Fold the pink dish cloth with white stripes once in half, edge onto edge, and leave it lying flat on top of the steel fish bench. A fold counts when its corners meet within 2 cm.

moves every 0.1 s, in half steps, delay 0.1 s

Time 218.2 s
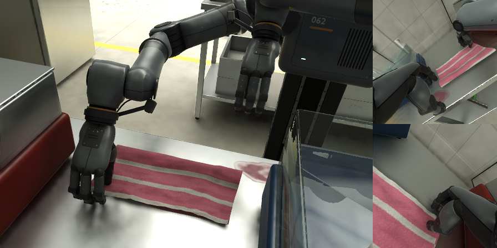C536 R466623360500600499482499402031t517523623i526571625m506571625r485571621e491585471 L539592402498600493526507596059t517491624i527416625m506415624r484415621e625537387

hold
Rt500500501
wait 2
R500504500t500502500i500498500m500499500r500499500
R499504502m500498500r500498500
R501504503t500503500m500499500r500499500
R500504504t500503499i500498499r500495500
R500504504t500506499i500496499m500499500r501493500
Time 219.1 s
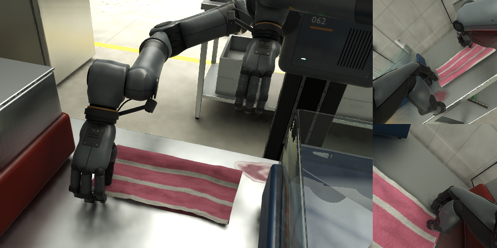C536 R466622361500600499482499402028t517525624i526569625m506569625r485569621e491585471 L539591402498600493526507596059t517491624i527416625m506415624r484415621e625537387

R500504504t500503500i500496500m500497500r500498500
R500502504t500501500i500499500m500499500r500498500
R501502503t500505499i500498500m500498500r500498500
R501502503t500502500i500497500m500495500
R500502504t500503500i500496500r500497500
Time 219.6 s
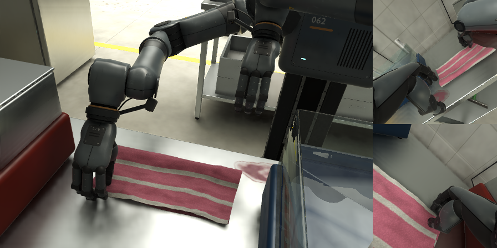C536 R466623362500600499482499402018t517531623i525565624m506567625r486563621e491585473 L539592402498600493526507596059t517491624i527416625m506415624r484415621e625537387

R500502504t500502501i500496500m500495500
R502502505t500502501i500496500m500495500r500497500
R500502504t500501500i500499500m500499500r500495500
R500502504t501507498i500495499m500497499r501494500
R500502504t501512496i499492498m500496498r500495500
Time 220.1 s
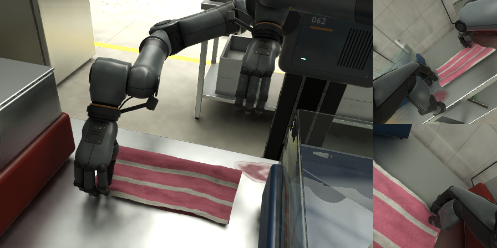C536 R467623363500600499482499402008t517536623i525560624m506560625r486558621e491585474 L539591402498600493526507596059t517491624i527416625m506415624r484415621e625537387

R500502504t501511496m500495498
R500500504m500497499r500498500
Rt501506498i500495498m500498500
hold
Rr500499500
Rt501506498m500498499
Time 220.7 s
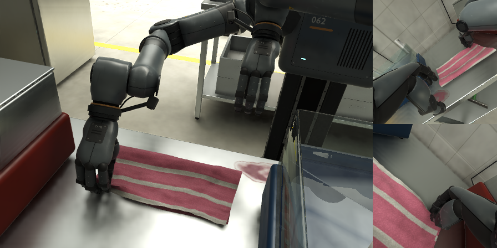C536 R467623364500600499482499402000t517543621i524556624m506556623r487553621e491584476 L539592402498600493526507596059t517491624i527416625m506415624r484415621e625537387

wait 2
R501488503
R502476505
R504474508
R502478507
R500486504
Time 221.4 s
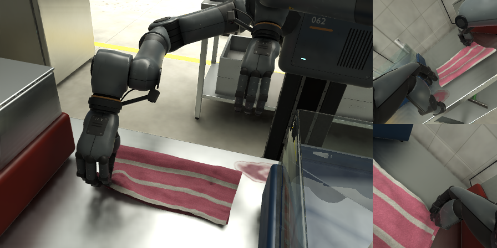C536 R467619365499600499482499402000t517543621i524556624m506556623r487553621e490583477 L539592402498600493526507596059t517491624i527416625m506415624r484415621e625537387

R500494500
hold
hold
hold
R507482511t501505499
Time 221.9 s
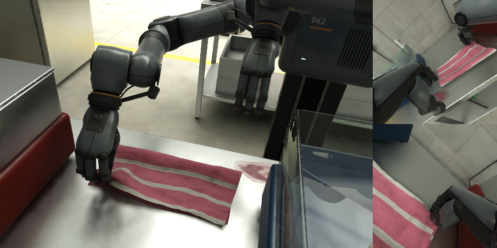C536 R467617365500600499482499402000t517543621i524556624m506556623r487553621e490582477 L539592402498600493526507596059t517491624i527416625m506415624r484415621e625537387

R512466519t501504499m500499500
R514462525t501503499i500496499r500499500
R514468525
R514474525
R513482522t500503499m500499500
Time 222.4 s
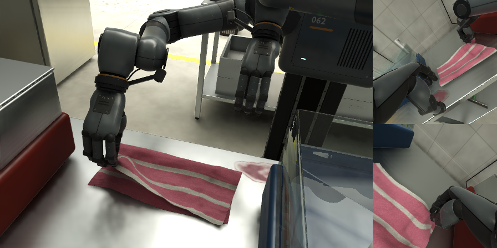C536 R470610371499600499482499402000t517543621i524556624m506555623r487552621e489579482 L539592402498600493526507596059t517491624i527416625m506415624r484415621e625537387

R506488513
R503496503
Rr500499500
Rt501502500
hold
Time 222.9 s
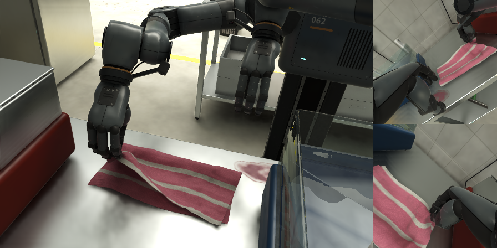C536 R472608373499600499482499402000t517543621i524556624m506555624r487552621e488577485 L539592402498600493526507596059t517491624i527416625m506415624r484415621e625537387

R498502499t501503499
R492518488m500499500
R483536477i500496499
R480544473
R482540479
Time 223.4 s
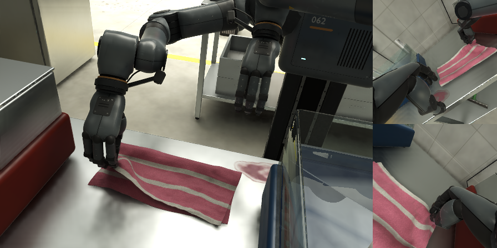C536 R469613370500600499482499402000t517542622i524555624m506554624r487551621e489579482 L539591402498600493526507596059t517491624i527416625m506415624r484415621e625537387

R488534487
R491526490
R495514496
hold
R500500500
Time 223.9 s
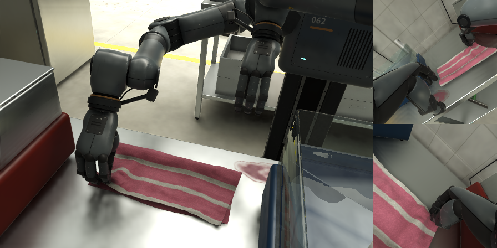C536 R466620367500600499482499402000t517542622i524555624m506554624r487551621e490583478 L539592402498600493526507596059t517491624i527416625m506415624r484415621e625537387

hold
hold
R501500498t501500500i500499500m500501500r500502500
R500500496t500496501i500502500m500503500r499506500
R500498496t500487502i501510501m500510501r499514500
R500498496t500493502i500505501m500504501r499506500
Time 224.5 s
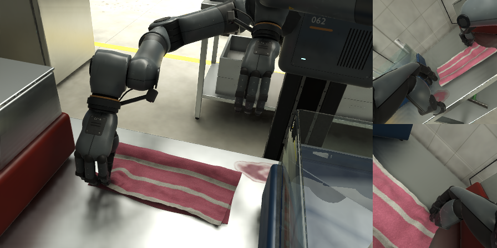C536 R466620366500600499482499402000t517540622i524556624m506556624r487555621e490583478 L539592402498600493526507596059t517491624i527416625m506415624r484415621e625537387

R498498495t500491501i501508501m500507501r499508500
R498498495t500497500i500502500m500502500r500502500
R500498494t500493500i501507500m500507500r499507500
R500500494t500491500i501508500m500509500r499509500
R498500495
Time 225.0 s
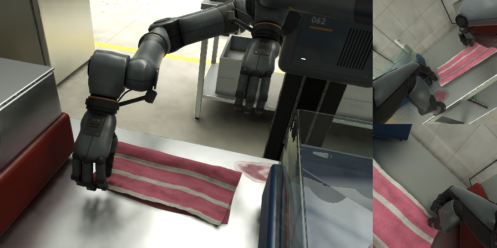C536 R466620364500600499482499402022t517528624i525566625m506566625r486566621e490583476 L539592402498600493526507596059t517491624i527416625m506415624r484415621e625537387

R500494496
R501468498r500501500
R502442505
R508434531498502499500
R513442558
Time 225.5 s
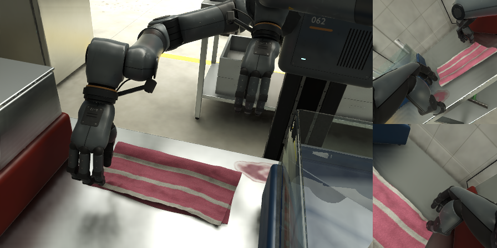C536 R466611365500600499482499402033t517522624i526572625m506572625r485572621e490581475 L539592402498600493526507596059t517491624i527416625m506415624r484415621e625537387

R517454576497502501500
R518464585497504501500
R521472587
R524474586498502499500
R523474581
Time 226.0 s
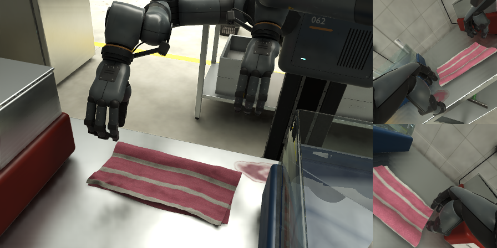C536 R470600387498600496479496402033t517522624i526572625m506572625r485572621e488572497 L539592402498600493526507596059t517491624i527416625m506415624r484415621e625537387

R520474578501502498500
R516478572501504498500
R512482564
R510484553500502500500
R507488543
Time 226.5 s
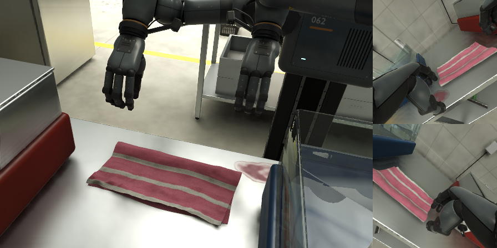C536 R475594406498600494476494403033t517522624i526572625m506572625r485572621e494577515 L539592402498600493526507596059t517491624i527416625m506415624r484415621e625537387

R504494525
hold
R500500500
hold
hold
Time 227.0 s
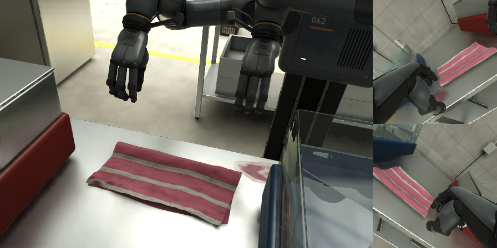C536 R476593410498600495476494403033t517522624i526572625m506572625r485572621e497580518 L539592402498600493526507596059t517491624i527416625m506415624r484415621e625537387

hold
hold
hold
hold
hold
